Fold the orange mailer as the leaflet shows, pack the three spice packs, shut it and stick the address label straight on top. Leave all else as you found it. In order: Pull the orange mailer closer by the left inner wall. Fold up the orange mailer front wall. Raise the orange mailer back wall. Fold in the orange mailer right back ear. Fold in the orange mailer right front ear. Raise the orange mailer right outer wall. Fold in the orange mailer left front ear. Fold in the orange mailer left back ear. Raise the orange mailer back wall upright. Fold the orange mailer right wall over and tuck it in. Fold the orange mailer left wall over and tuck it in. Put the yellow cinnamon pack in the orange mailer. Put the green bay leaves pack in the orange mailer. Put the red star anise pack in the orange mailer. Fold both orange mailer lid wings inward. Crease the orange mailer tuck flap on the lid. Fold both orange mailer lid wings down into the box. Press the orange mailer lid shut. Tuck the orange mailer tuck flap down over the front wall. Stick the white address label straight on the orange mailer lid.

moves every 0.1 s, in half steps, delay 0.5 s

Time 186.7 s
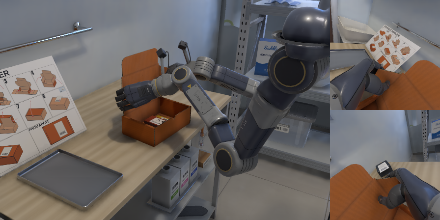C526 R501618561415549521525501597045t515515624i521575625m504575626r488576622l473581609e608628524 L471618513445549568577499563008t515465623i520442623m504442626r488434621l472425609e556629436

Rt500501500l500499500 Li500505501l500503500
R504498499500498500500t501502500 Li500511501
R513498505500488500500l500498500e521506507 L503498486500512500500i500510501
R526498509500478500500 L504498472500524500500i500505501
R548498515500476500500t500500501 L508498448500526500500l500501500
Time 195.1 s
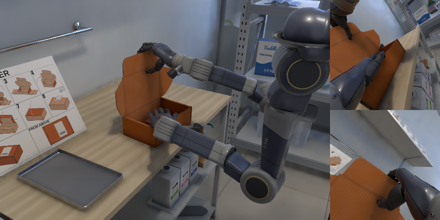C526 R488598545430550551460413529052t515513624i521580625m504580625r487581621l472585609e607627528 L509656511497589546511546412029t555395574i527357596m504347602r482356598l460377585e570634419

R508534494t499499501l500494501 Lt503505506
R508542494494500494500l501492502 Lt503505506
R510546495488498485500t500499500i500496500
R516516497486494478500i500495500l501489502
R523480500485490471500i500498500l500491501
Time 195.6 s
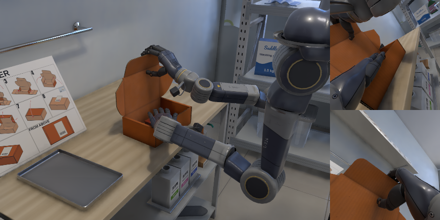C526 R491599543421522557482403512051t515515624i521581625m504580625r487581621l472587609e612628529 L509656511497589546511546412029t555396574i527357596m504347602r482356598l460377585e570634419

R528460499485488469500l500493500
R529452497487486470500i500501500l499496500 Lt503505506
R527452495487486470500l499501500
R527454495487486470500l500505500 Lt503505505
R525458494488486468500l500506500
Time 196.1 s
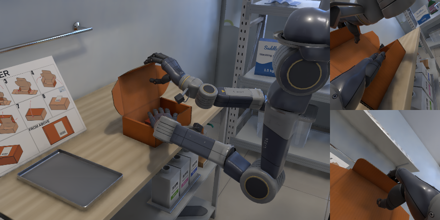C526 R494605541423533554472406517052t515513625i521580625m504580625r487581621l473583609e616630526 L508656511497589546511546412030t555396574i527357596m504347602r482356598l460377585e570634419

R523462493487486470500 Lt505506505
R517478495492490480500 Lt507506505
Lt502504506
R503498499 Lt506506505
Lt499503506
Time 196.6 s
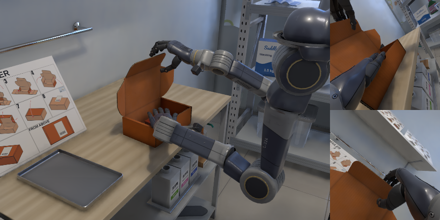C526 R501595540431561539444421524052t515513624i521580625m504580625r487581621l472579610e615629529 L508656511497589546511546412030t555396574i527357596m504347602r482356598l460377585e570634419

Ri500501500 Lt502504505
R500500500t516506501i500511500m500504501r500501500
Rt542529493i502532494m500520502r499512501l499504499 L504514499494500504500t500503505
Rt552552477i504545485m500543497r498527499l496512496
Rt535566461i505547474m500559482r497545489l490529486 Lt499503505
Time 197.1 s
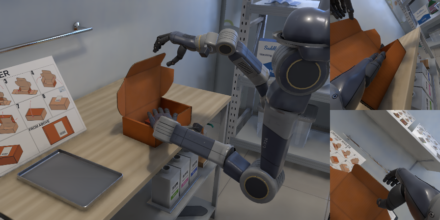C526 R505590538438573530431432523052t515513624i521580625m504580625r487581621l473583610e608625535 L508656511497589546511546412030t556397574i527357596m504347602r482356598l460377585e570634419

Rt502563456m501544480r496548477l490529483 Lt497503506
Rt485541471m501520486r498528484l493524481 Lt495502506
Rt483519489i501505495m500510490r499510492l497512488 Lt495502506
Rt490505499m500507493r499506494l498506493 Lt495502505
Rt495502500m500505496r499506494l499502498 Lt496502505
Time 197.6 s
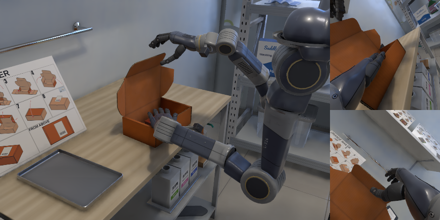C526 R505590538438573530431432524053t558540618i523612619m504604627r486595622l471588608e608625535 L509656511496589546511546412029t555396574i527357596m504347602r482356598l460377585e571634418

R502506501m500502498 L500512500
R503530499e523510493 Lt496502505
R503556499
R504568499498500499500
R505568498
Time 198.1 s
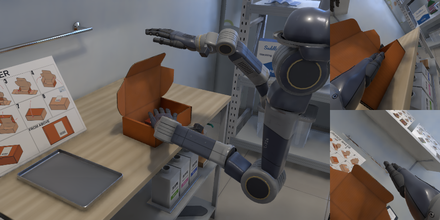C526 R505590538438573530431432524029t557603575i527643597m504651604r483641602l461622586e608625535 L509656511496589546510546412028t552395574i527357596m504347602r482356598l460377585e571634418

R505560498502500501500
R505550498503500503500
R508546496507500511500
R510548495511500517500
R510554497511500517500
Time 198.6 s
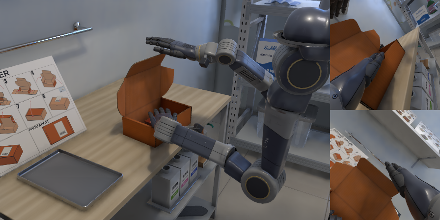C526 R505600538438573530431432524029t555604574i527643597m504653602r482645597l460623585e616629531 L509656511496589546510546412028t551395574i527357596m504347602r482356598l460377585e571634418

R504554499510500514500i499498502
R497556503507502509500
R491556507504502506500i499498503
R488552511504500506500i500498503
R486546510504500506500l500498502
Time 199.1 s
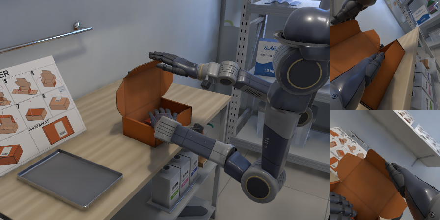C526 R507615537432564535438424518030t555604574i527645595m504653602r482645597l460623584e632634516 L509656511496589546510546412028t551395574i527357596m504347602r482356598l460377585e571634418

R491530507
Rl501499502
Rl501499502
R499504504498500499500
Rl501499501
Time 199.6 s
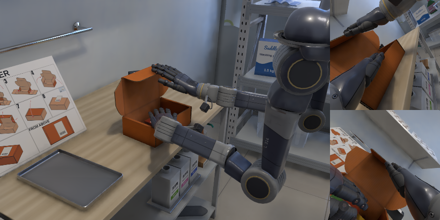C526 R506627537426555539445418513030t555604574i527645595m504653602r482645597l460623584e635634512 L509656511496589546510546412028t551395574i527357596m504347602r482356598l460377585e571634419

hold
R499498504i500497503
R501478503497502497500l500498502
R504454499496502494500
R512442502494504492500i500498502 L499492497
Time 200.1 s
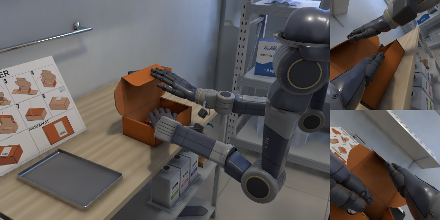C526 R505630538425554539446417512030t555604574i527644596m504653602r482645597l460623585e635634512 L509656511496589546510546412028t551395574i527357596m504347602r482356598l460377585e571634418

R521438507495508490500 L500462494494498498500
R537448515500516487500l500501499 L497446484500494489500
R556460528504526489500 L494448468505488479500t505499498
R565468538506532489500i500502499 L493458459508486471500t506499496
R566470542506532489500i500502498 L493466459507486468500t506499496
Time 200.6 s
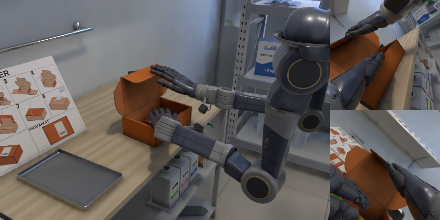C526 R506625538427556539445418514029t555604574i527642598m504653602r482645597l460622586e634634513 L509656511496589546510546412028t551395574i527357596m504347602r482356598l460377585e571634418

R553474542494526494500 L490468461507486468500
R534480537479514499500 L490468463507484468500
R515484529471502505500i500499500 L492468461509484469500t501500500
R502488518468496508500i500503496 L493468459509486469500
R497490514467494510500 L492468461509486467500t501500500
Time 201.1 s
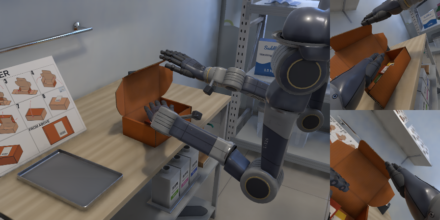C526 R518613545441563551440424525029t555604574i527642598m504653602r482645597l460623585e635634512 L508645505506588548523545414030t552396577i527357596m504347602r482356598l460377585e570634418

R495490513469492510500i500504495 L490470461507486468500t499500500
R497492514469492510500 L493468459507486468500t499500500
R497492514467492510500i500499500 L493468459509486469500
R498492512467490510500i500503496 L492468463509486469500
R495494513467490510500e491496526 L490470469509488469500
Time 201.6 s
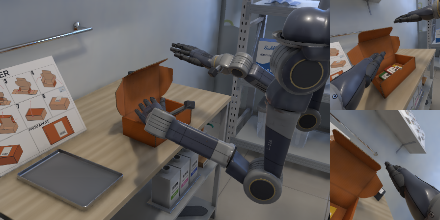C526 R525608553446573541444432547028t555604574i527640601m504653602r482645597l460623585e632634515 L505635493525578557551540424030t557397574i527357596m504347602r482356598l460377585e571634418

R495494513467492510500 L481468481509488467500
R497494514467492510500 L472468495511490468500
R495496513467492510500 L464468513513492469500
R495496513467492510500i500499500 L458468528515492469500
R495494513467492510500i501503496 L453468537517492470500
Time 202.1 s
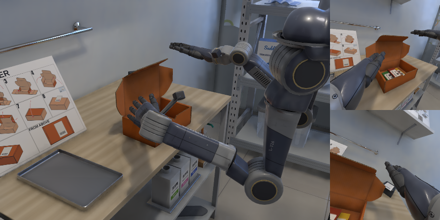C526 R523606556436576512445444562027t555604574i526639602m504653602r482645597l460623585e628633520 L503626483538563568571526435030t556396574i527357596m504347602r482356598l460377585e569634418

R497494514467492510500 L450468540517492470500
R496496511467492510500 L450466540517494470500
R496496511467492510500 L450466540517494470500e453482507
R495496513467492510500 L450468540517492470500e457482508
R495496513467492510500i500499500 L452468540517492470500
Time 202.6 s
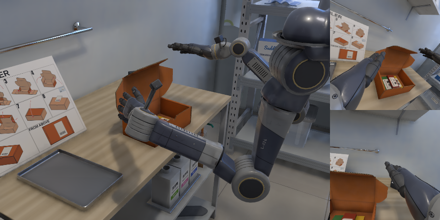C526 R521605559430569483444460573027t555604574i526639602m504653602r482645597l460623585e626632526 L494616486548540578582510444030t556396574i527357596m504347602r482356598l460377585e558631418

R497496514469492510500i500503496 L452468540517492470500
R498496512469492510500 L452468540515492469500
R496498511467492510500 L467476529512494479500
R494498511467492510500 L488488511505496491500
R495498509467492510500i500499500 L500496500
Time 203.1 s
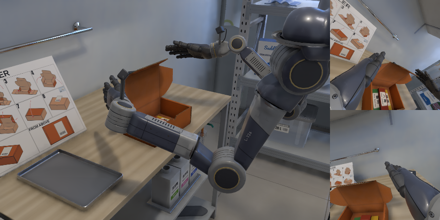C526 R519603561427553458441480578028t555604574i527641601m504653602r482645597l460623585e625631530 L479606498552512585586493449030t556396574i527357596m504347602r482356598l460377585e545626422

R495496509467492510500i500503496
R494496511467492510500
R494498511467492510500
R495500509468492508500
R494498511470492508500i500499500
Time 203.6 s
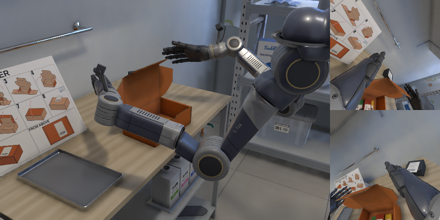C526 R518602564427529439435498576028t555604574i526641600m504653602r482645597l460623585e623630533 L470600506548494587585481452030t556396574i527357596m504347602r482356598l460377585e539623425

R495496507477494507500i501502497
R499498502i501503496
R503500499497500501500
Ri500504495
hold
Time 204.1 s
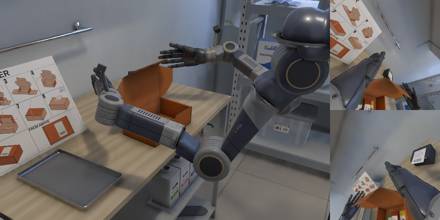C526 R516600567430504428430514570028t555604574i526641600m504653602r482645597l460623585e621629535 L470600506548494588586481452030t556396574i527357596m504347602r482356598l460377585e540623425

R492498487 L506498508
R475498468 L514498522
R464498458500498500500i500499500 L519498530
R463498455i501503496 L519498530500498500500
R472500458 L520498526
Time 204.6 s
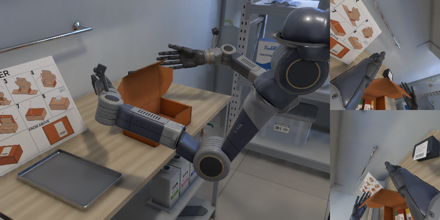C526 R515600568432494427427519566028t555604574i526641601m504653602r482645597l460623585e620628535 L470600506548494588586481452030t556396574i527357596m504347602r482356598l460377585e540623425

R485500463 L527498520
R501498466i500503496 L534498512
R513498464i500499500 L540500501
R515500458i500503496 L545500499
R511500455500502500500 L545500503502498501500
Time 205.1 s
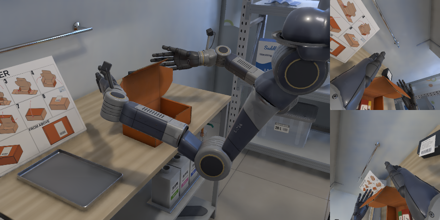C526 R508600560433494426427519565027t555604574i526639602m504653602r482645597l460623585e618628534 L473600512548494588586481452030t556396574i527357596m504347602r482356598l460377585e541624427

R502502458500508500500 L540502512500492500500
R494504464500518500500 L536504519501484498500
R488502473499526502500i500499500 L526502522503476499500
R486500480497530501500i500503496l499499501 L516500520503470499500
R486498487493532502500 L508498520504468495500
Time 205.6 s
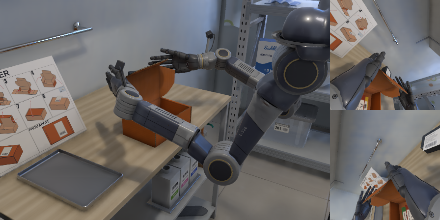C526 R508600549432494427427519566027t555604574i526640602m504653602r482645597l460623585e622631527 L484600514547494588586481453030t556396574i527357596m504347602r482356598l460377585e550628426

R484494490488532504500 L502494518508468490500l500502501
R485492495487532506500 L500492517510468489500l499502502
R485492495487530506500i500499500l498497503 L499492516510468491500l499503502
R485492495487528506500i501502497 L499492516510470491500l499502502
R484492497487528506500i501503496l499497504e478498473 L500490517512472489500
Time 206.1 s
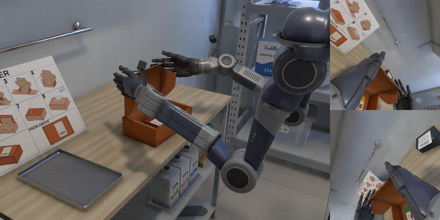C526 R505601543418495443443519580027t555604574i526640602m504653602r482645597l461624583e626633518 L489600519527494596594481473030t556396574i527357596m504347602r482356598l460375583e562632424

R487490495487524506500e476498472 L500490517512476491500l500505505
R492492493492514506500i500504495l499496505 L502492511508486496500l500505506
Rl499496505
Ll500507508
Ri500499500l499495505 L506498506503502497500l499506508
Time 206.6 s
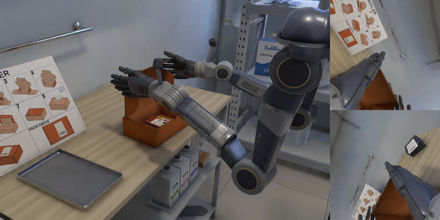C526 R501599543406487468466525591027t555604574i526639602m504653602r482645597l460624583e625634514 L486599522498487599597475498030t556396574i527357596m504347602r482356598l460375582e567633426

Ri500503496 Ll499506508
Rl498495506 Ll499505506
Rl498493507
R501498492495498502500i501503496l498492508 L511498506
R510502484i500499500 L520502498503502497500l499506506
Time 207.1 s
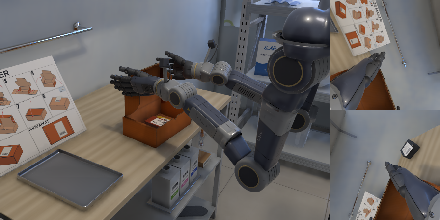C526 R500598544403484480477527593028t555604574i526641601m504653602r482645597l460626582e623634510 L485598523486484598596472509030t556396574i527357596m504347602r482356598l460375582e569633428

R519506475493498502500i501503496l498493507 L529506491502502494500l498507507
R524510474494494500500l498493507 L534508487502506494500l498508508
R524512474492492499500l498493507 L534512488503510492500
R522516478490488499500i500503496l497492508 L529516489501512490500
R518518479490486499500i500499500 L524518491501512490500l496508508
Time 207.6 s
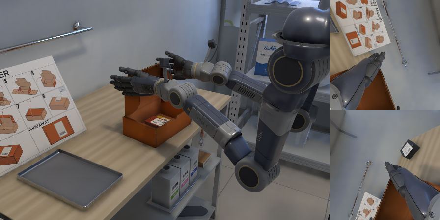C526 R500598544403484481477528593028t555604574i526641600m504653602r482645597l460624583e623634510 L486598523486484598596472509030t556396574i527357596m504347602r482356598l461375583e570633428

Ri500503496 L516514501
R498508489 Ll494508507
Rl493494506 Ll493507507
Rl492494505 L509506512
Ri500499500l491494505 Ll492507506
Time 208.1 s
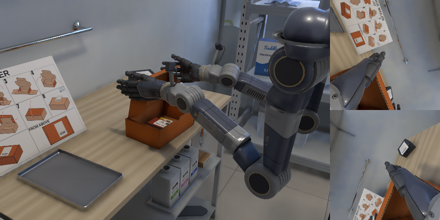C526 R508600540404486476473530591028t555604574i526641601m504653602r482645597l464622586e632634509 L493600517490486599595469505030t556396574i527357596m504347602r482356598l464377585e576634421

Ri500503496l491495504 Ll491507505
R498506489491496501500l490495504 L510508508505506493500l490507505
R505512485491490497500l489495504 L516512501501510490500l490506505
R511518481489486494500l489494504 L523516495498514487500l490507506
R514518477489484496500i500499500l490494504 L526518492498516487500l490507505
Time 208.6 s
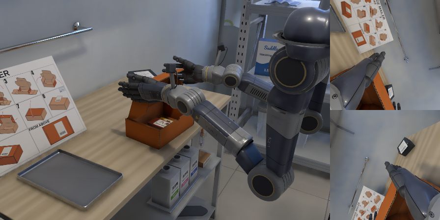C526 R509601539404487475472530591028t555604574i526641600m504653602r482645597l465622586e633634509 L493601516491487599595469505030t556396574i527357596m504347602r482356598l464377586e576634421

R514518477487484493500i501502497 L525520494498516487500l491506505
R511522481488484492500i501503496 L522524497498516487500
R507526481488482492500l494493506 L520526498496516486500l494506505
R504528482488484492500 L517526500496516486500l494506504
R503526486488486492500 L514526503496516486500l495506504
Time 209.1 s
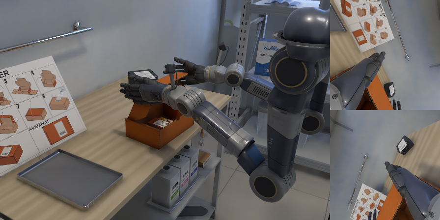C526 R511603538405490471469532589028t555604574i526641600m504653602r482645597l460623585e635634508 L495602515495489599595467501030t556396574i527357596m504347602r482356598l461377586e578634420

R503526491491490490500i500503496 L508528501496512488500l500504503
R506524496494494492500l499498502 L507524498494506492500l502501501
Rl500499501 L505514498l502499499
R503506499l501500500 Ll501497498
Rl500501499 Ll501497498
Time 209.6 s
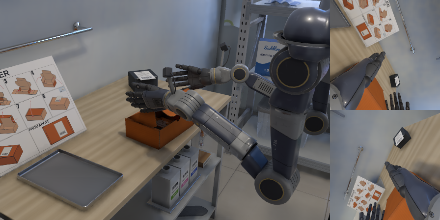C526 R515608534409496459461540583028t555604574i527640601m504653602r482645597l454620587e638634507 L500608512506496600591459493030t556396574i527357596m504347602r482356598l454380588e580634419

Rl500502498 Ll499497497
Rl501503497 Ll500498498
R502498501l501504496 Ll500498498
R516496516500496500500l501504496 L492496480498502499500l501497497
R532490537501492498500l502504496 L478490454496506501500l502497497
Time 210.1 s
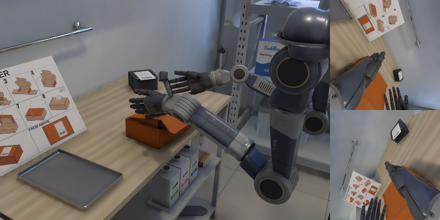C526 R516613533411500455460546579028t555604574i526640601m504653602r482645597l455616591e638634507 L502613512512499599588454489030t556396574i527357596m504347602r482356598l456383590e579634419

R537484545505488491500l503503497 L471484443490512505500l502497497
R534482542512482485500 L471482450481520506500l502499499
R529480538517476483500l501501500 L472482454474524508500
R527480537517476481500 L473482457473526510500
R521482531519478481500 L475486468478526514500
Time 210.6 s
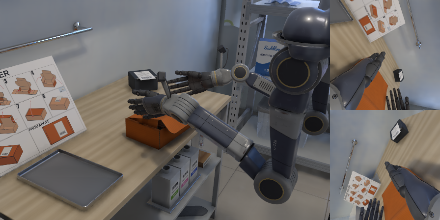C526 R518613535412500453458546578028t555604574i526640601m504653602r482645597l458621587e638634507 L500613509513500599588453489030t556396574i527357596m504347602r482356598l458379586e579634419

R514482520521482482500l499500499 L477494481483524519500
R505482510525484483500 L477502492485524524500
R499482504527484484500 L478504497486524527500
R495482502529484485500l500501498 L479504499489524526500
R495482502529486485500 L479504499489524526500
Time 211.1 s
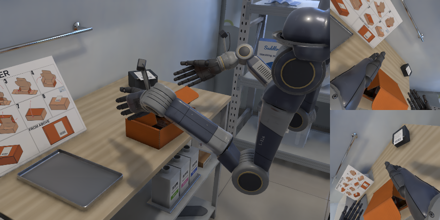C526 R527609546425522438450543575028t555604574i526640601m504653602r482645597l461623585e624634513 L492609495533523592588458478030t556396574i527357596m504347602r482356598l460377585e561632426

R496482501527486484500 L479504499489524526500e464482511
R496482499526486486500 L479506499489522526500
R496482501528486486500l499502498 L479506499488522528500
R496482501528486486500 L479504499488524528500
R494482498528486486500l499502497 L481504500489524526500
